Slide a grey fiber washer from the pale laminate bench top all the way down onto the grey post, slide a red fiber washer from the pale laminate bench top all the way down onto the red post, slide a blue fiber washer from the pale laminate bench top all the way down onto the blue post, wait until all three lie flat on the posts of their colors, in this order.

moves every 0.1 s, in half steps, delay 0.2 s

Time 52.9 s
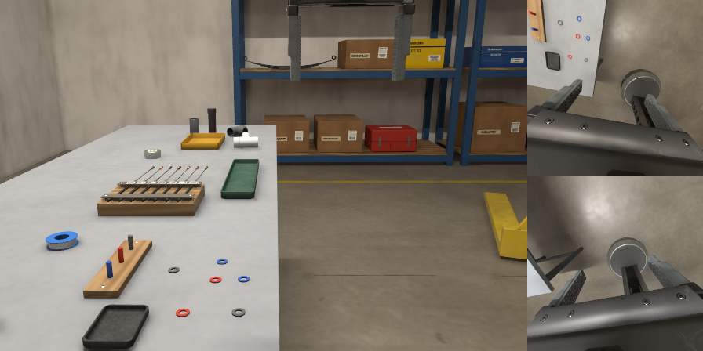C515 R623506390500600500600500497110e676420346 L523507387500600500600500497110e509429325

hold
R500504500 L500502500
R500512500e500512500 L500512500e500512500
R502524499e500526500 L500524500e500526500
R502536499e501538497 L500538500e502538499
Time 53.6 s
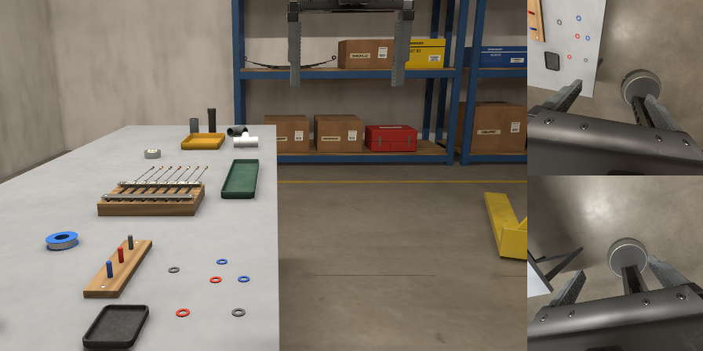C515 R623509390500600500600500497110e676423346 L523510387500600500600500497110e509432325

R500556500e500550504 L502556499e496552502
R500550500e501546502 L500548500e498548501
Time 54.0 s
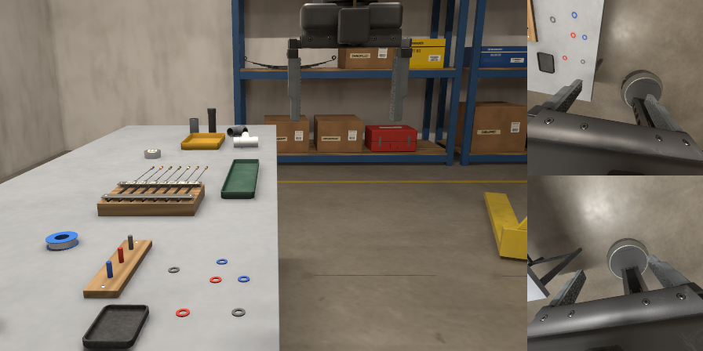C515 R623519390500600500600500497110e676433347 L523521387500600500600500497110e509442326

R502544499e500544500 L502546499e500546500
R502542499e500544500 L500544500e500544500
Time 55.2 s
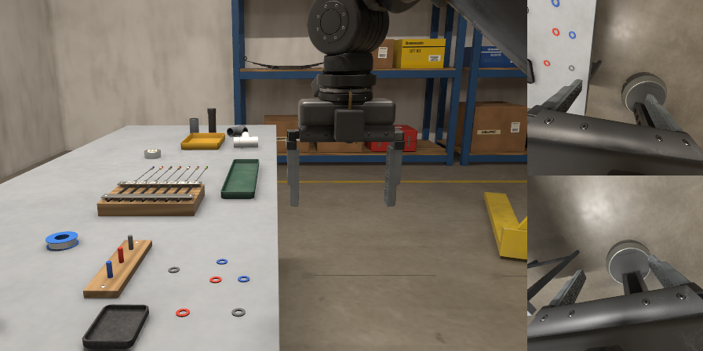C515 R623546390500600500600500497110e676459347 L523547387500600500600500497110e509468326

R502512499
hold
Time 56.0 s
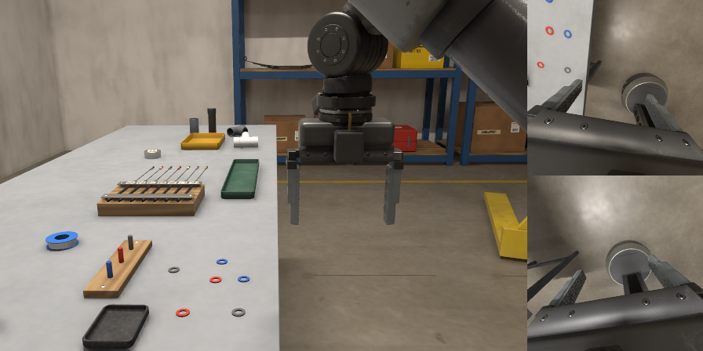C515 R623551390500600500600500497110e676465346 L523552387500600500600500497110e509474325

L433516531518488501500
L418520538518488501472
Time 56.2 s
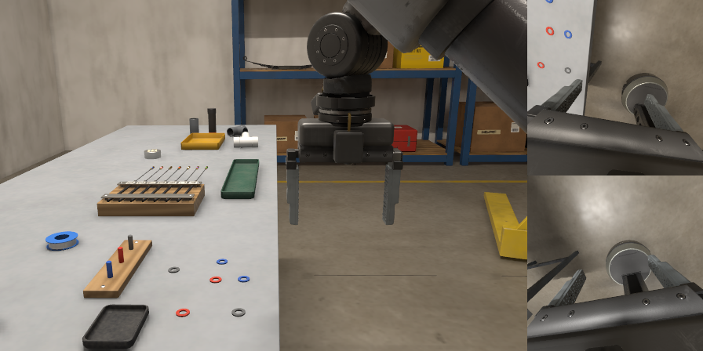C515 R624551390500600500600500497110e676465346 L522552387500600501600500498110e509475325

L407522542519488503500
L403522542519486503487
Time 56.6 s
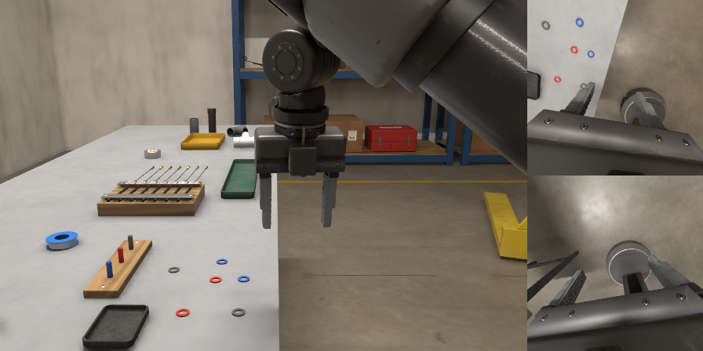C515 R623551390500600500600500497110e676465346 L506556395498599514600501506070e502481323

L400522546519488505500
L402522545519488505487
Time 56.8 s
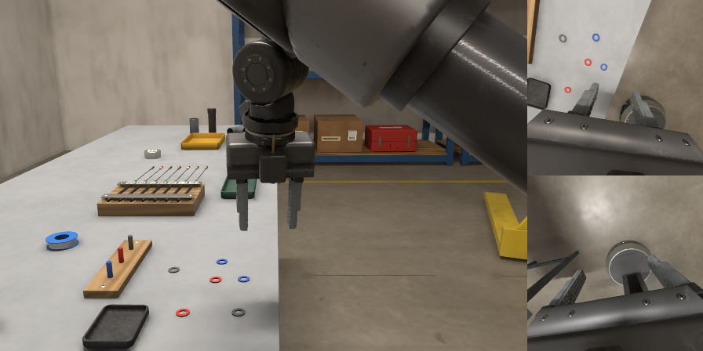C515 R623551390500600500600500497110e676465346 L497558399497598519599501511057e499485323

L403526542519488505500
L405532541519488503500
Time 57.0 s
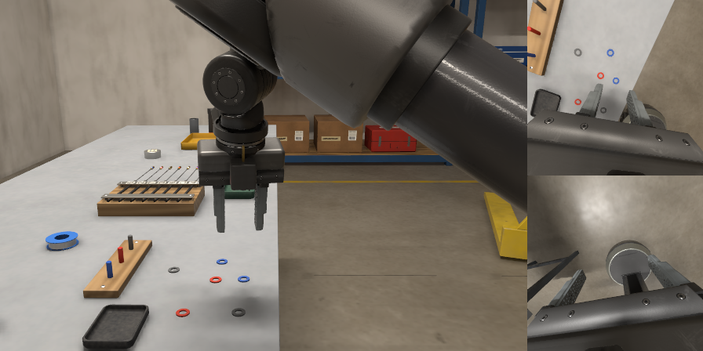C515 R623551390500600500600500497110e676465346 L487560403496597526599501515043e497488324

L416544537513492501500
L428552529
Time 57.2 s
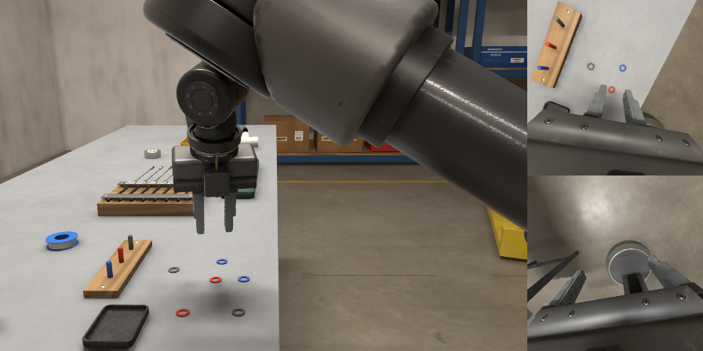C515 R623551390500600500600500497110e676465346 L477563408493595531598501519030e495492325

L452552521
L474544511
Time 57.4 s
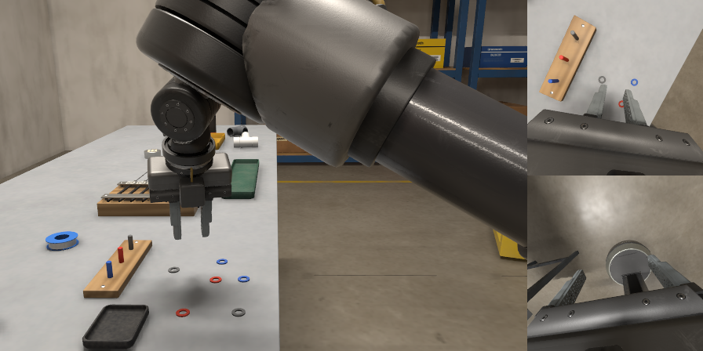C515 R623551390500600500600500497110e676465346 L468567411492593536597499523030e493496327

L493526505501500502500
hold
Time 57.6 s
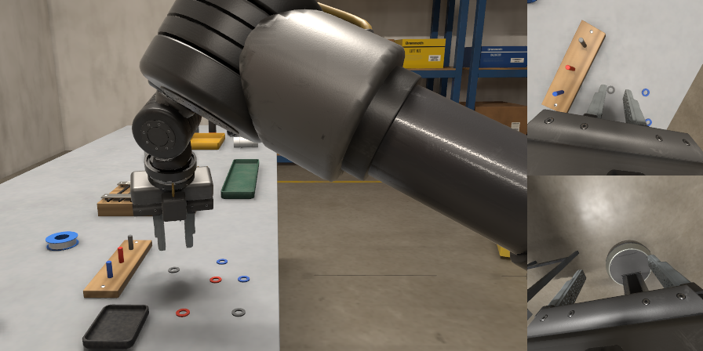C515 R623551391500600500600500497110e676465346 L462573414492593536597499523030e493500330

hold
hold
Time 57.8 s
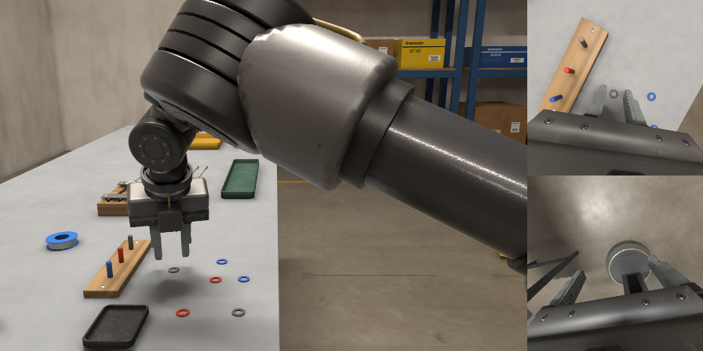C515 R623551391500600500600500497110e676465346 L461576414492593536597499523030e492502331

hold
hold
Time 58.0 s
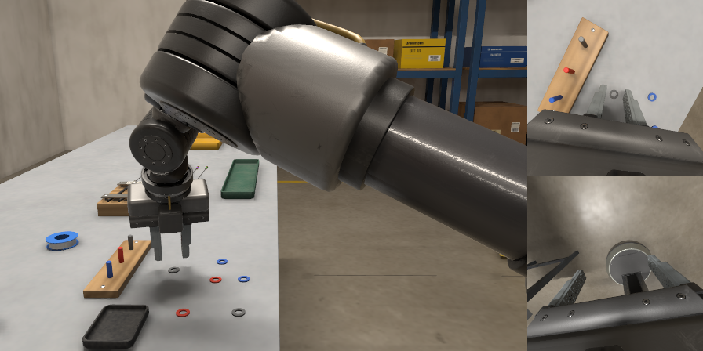C515 R623551390500600500600500497110e676465346 L461576414492593536597500523030e492502331

L500512500
L502524499
L501528497
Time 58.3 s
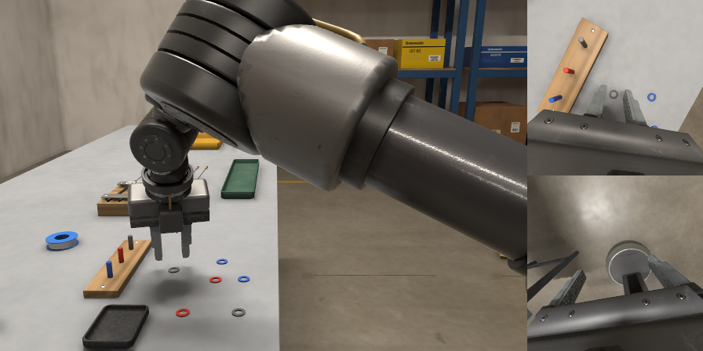C515 R623551390500600500600500497110e676465346 L461576414492593536597500523030e492502331

L500520500
L500510500
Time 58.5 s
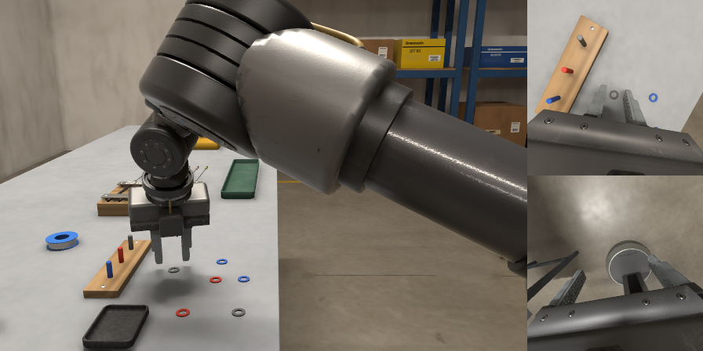C515 R623551390500600500600500497110e676465346 L462578414491593536597500523030e492503331

L500504500
hold
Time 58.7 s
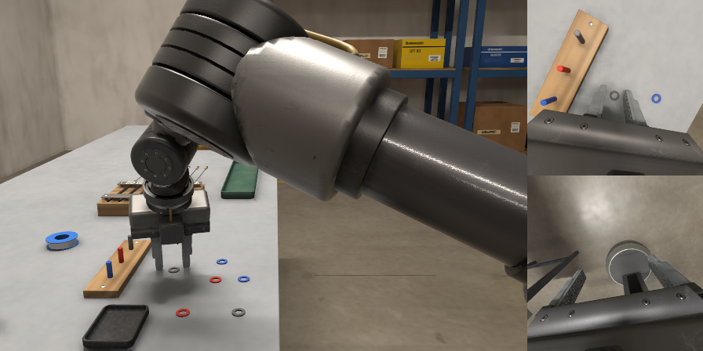C515 R623551390500600500600500497110e676465346 L461580414492593536597500523030e491504331

L500502500500500500470
hold
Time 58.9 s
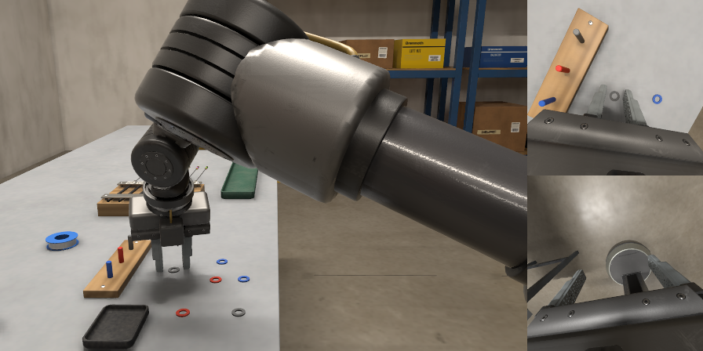C515 R623551390500600500600500497110e676465346 L462581414491593536597500523030e491504331

hold
hold
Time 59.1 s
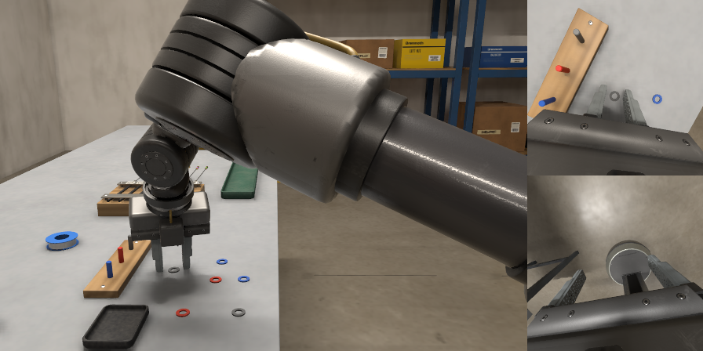C515 R623551390500600500600500497110e676465346 L462581414492593537597500523026e491504331

hold
hold
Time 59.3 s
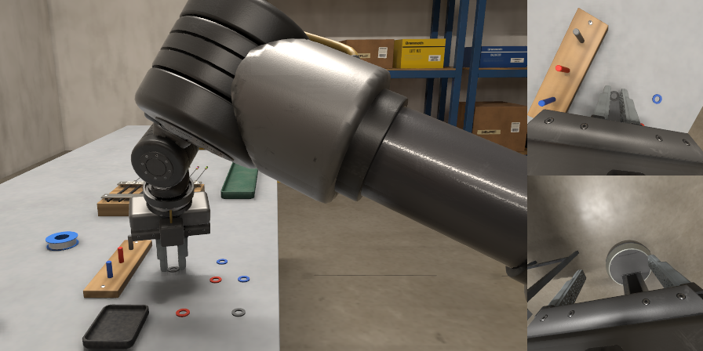C515 R624551390500600500600500497110e676465346 L462581414492593537597500523017e491504331

L500482500
L498458501
L489430509
L473422518
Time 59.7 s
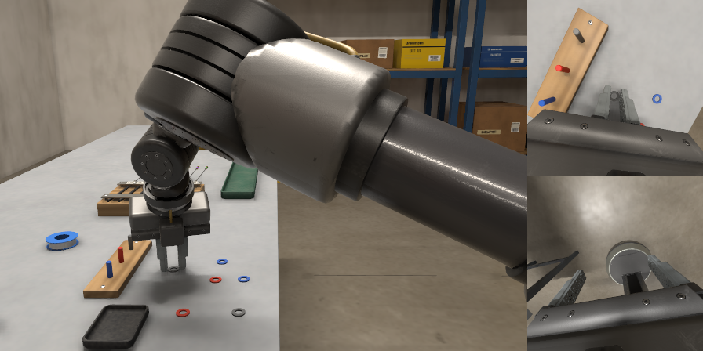C515 R623551390500600500600500497110e676465346 L461580414492593536597500523017e491504331

L446442536
L426474552
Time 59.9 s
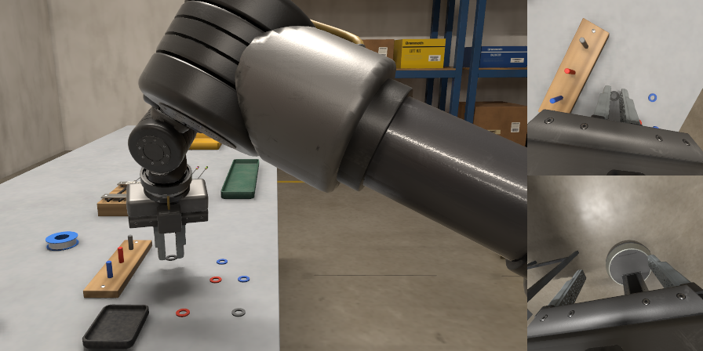C515 R623551390500600500600500497110e676465346 L460574415492593537597500523017e493501332

L420502557
L426512552e534602603
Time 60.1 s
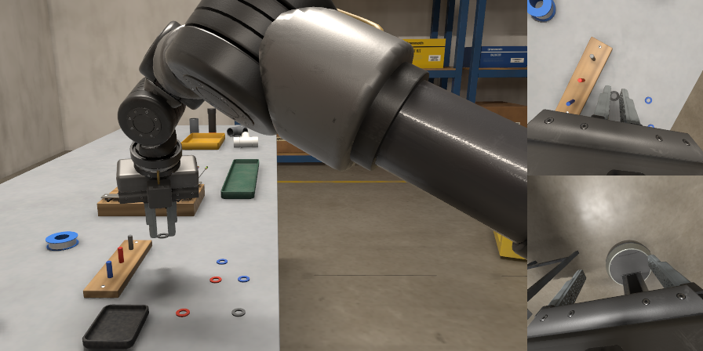C515 R624551390500600500600500497110e676465346 L456566418492593537597499523017e497499338

L452522534e514586557
L476524515e496548517
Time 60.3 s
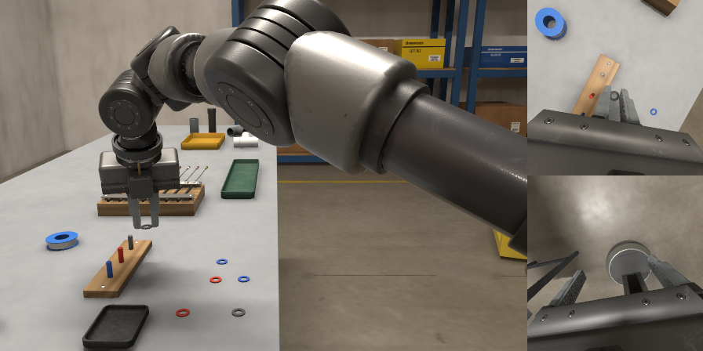C515 R623551390500600500600500497110e676465346 L448566424492593536597499523017e502506351

L489516505e493518499
Le497506497
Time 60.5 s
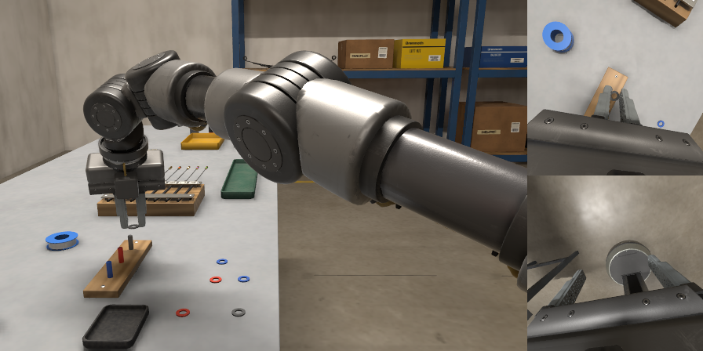C515 R623551391500600500600500497110e676466346 L443568428492593535597500523017e504516358

hold
L500500500
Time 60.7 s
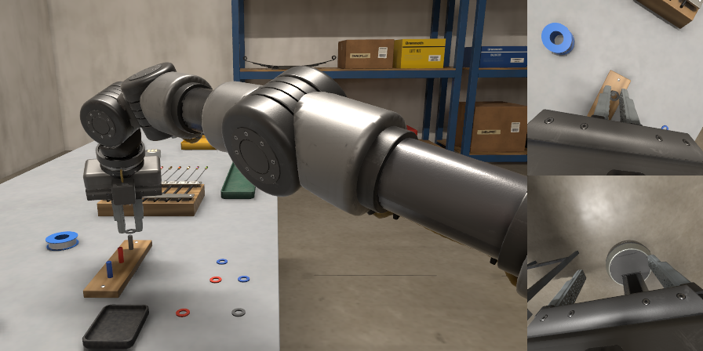C515 R623551390500600500600500497110e676465346 L441570428492593536597500523017e504518358

hold
L499502498
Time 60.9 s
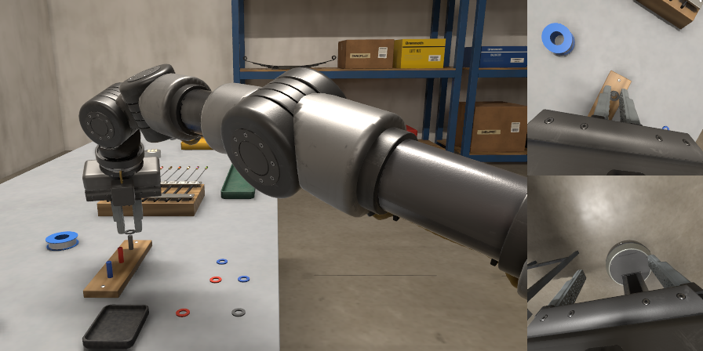C515 R623551390500600500600500497110e676465346 L441571428492593536597500523017e504518358

L499508498
L500516500
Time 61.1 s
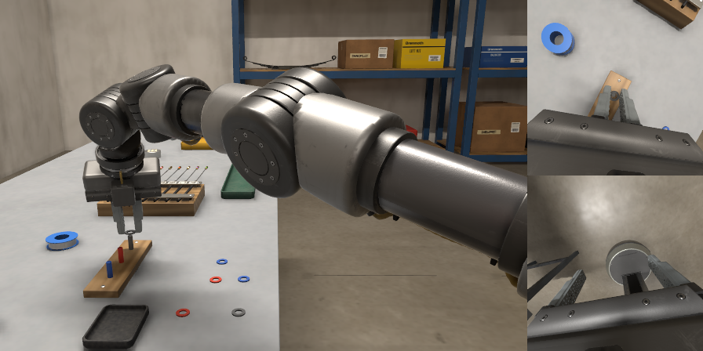C515 R623551390500600500600500497110e676465346 L441571428492593536597500523017e504518358

L500524500
L502528499e493496490
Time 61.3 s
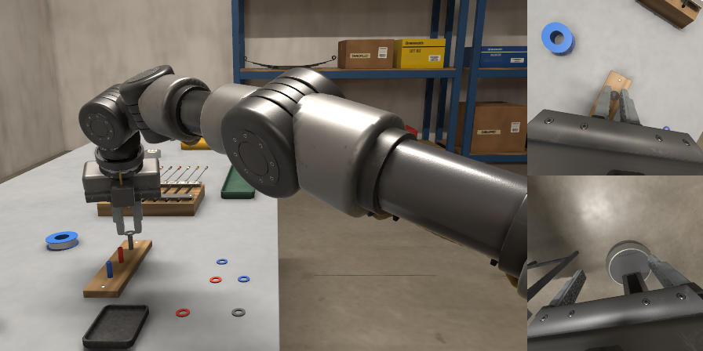C515 R623551390500600500600500497110e676465346 L441571428491593536597500523017e503518358

L500526500e495496489
L500518500e495500493
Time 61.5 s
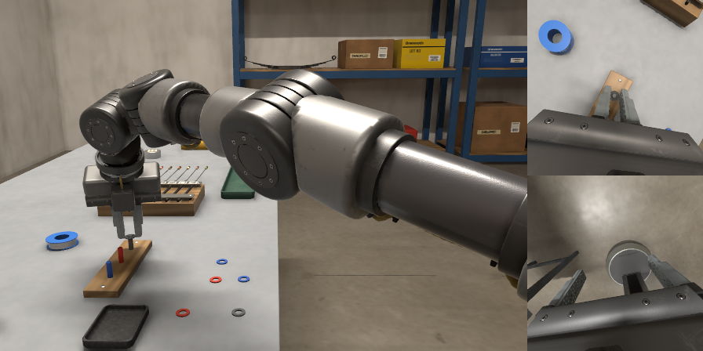C515 R623551390500600500600500497110e676465346 L441573428491593536597500523017e503519358

L501510497e497504499
L502504499500500500514
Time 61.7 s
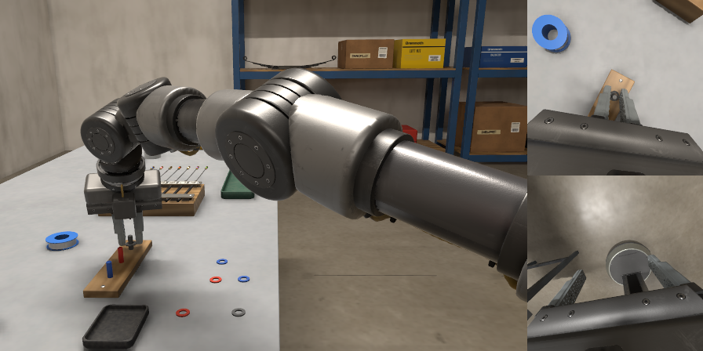C515 R623551391500600500600500497110e676465346 L441576428491593536597500523017e502518357

hold
hold
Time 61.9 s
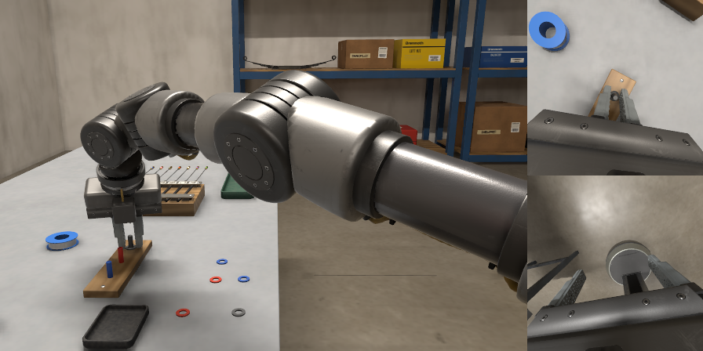C515 R623551390500600500600500497110e676465346 L441578428491593536597500523017e502518357

hold
L500500500
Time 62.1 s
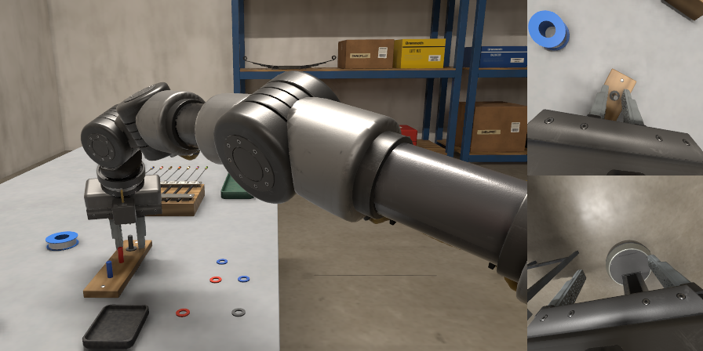C515 R623551390500600500600500497110e676465346 L441578428491593536597500523031e502519357

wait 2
L500474500
L506448498
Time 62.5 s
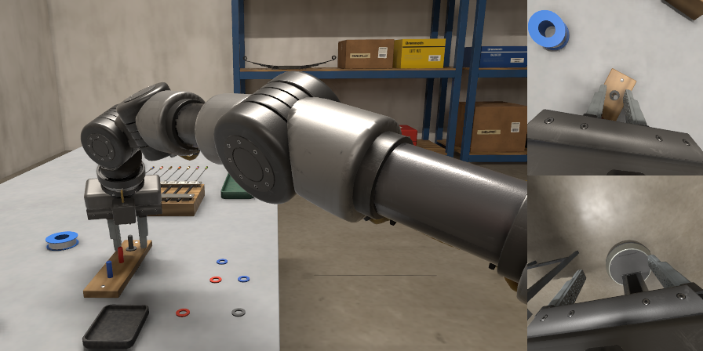C515 R623551390500600500600500497110e676465346 L441578428491593536597500523031e502519357

L530434485
L559444466
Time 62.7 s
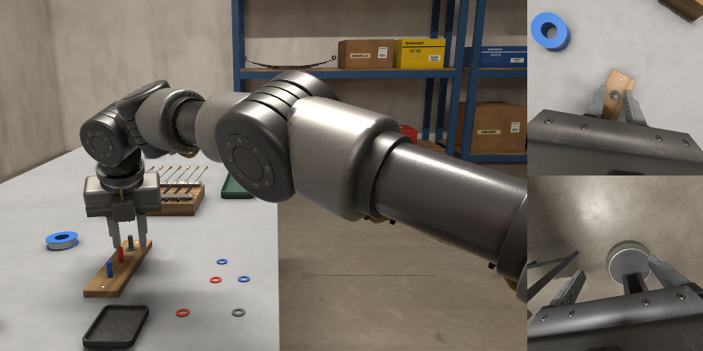C515 R623551391500600500600500497110e676465346 L441575428492593536597500523031e502518357

L584464448e487378399
L596486439e482402388
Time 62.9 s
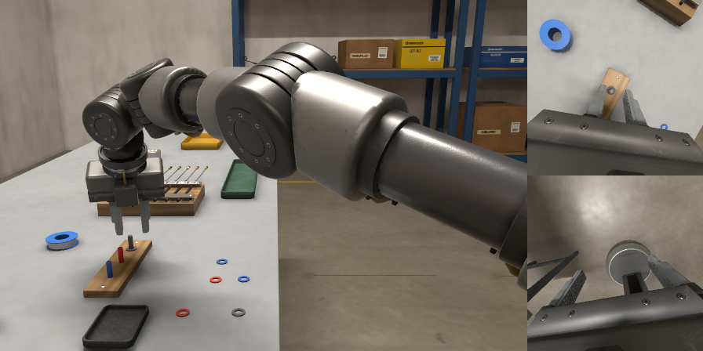C515 R623551391500600500600500497110e676465346 L444569427492593537597500523031e503512355

L603500436
L605504439
